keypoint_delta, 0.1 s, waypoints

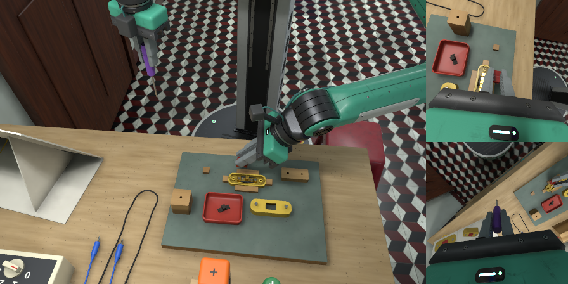R -157 437 605, 0 100 1, 83 0 -55, 16. L 39 630 478, -64 76 8, 13 0 99, 14. Camera 700, -3 77 64, 100 4 0

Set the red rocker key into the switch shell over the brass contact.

R500500499514500491488500509 L512500469498500486502500514
